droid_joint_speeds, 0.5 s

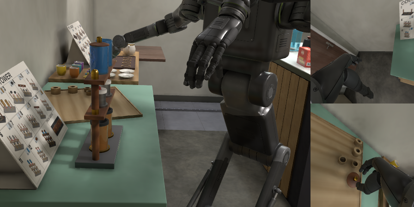R joints 114 132 -126 72 90 -32 -17, 61 -774 73, 0 0 -100, 72 -69 0, 32, tips 15 23 124, 24 70 125, 6 70 125, -10 40 66, -21 40 59. L joints 114 49 -110 109 71 -65 66, 509 199 345, 0 0 -100, -100 0 0, 96, tips 15 12 123, 21 -106 124, 4 -106 125, -13 -107 122, -28 -104 102. Torso joints 379. Base. Camera 1139 632 528, -70 -65 -31, -69 72 4

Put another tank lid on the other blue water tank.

[0.10, -0.01, -0.09, -0.08, 0.02, 0.03, -0.06, 0.67, 0.000, 0.000, 0.000, 0.000, 0.000, 0.000, 0.000, 0.000, 0.000, 0.000, 0.000, 0.000, 0.000, 0.000, 0.000, 0.00, 0.00, 0.00, 0.00, 0.00, 0.00, 0.00, 0.00, 0.000, 0.000, 0.000, 0.000, 0.000, 0.000, 0.000, 0.000, 0.000, 0.000, 0.000, 0.000, 0.000, 0.000, 0.000, 0.000, 0.000, 0.000, 0.000]
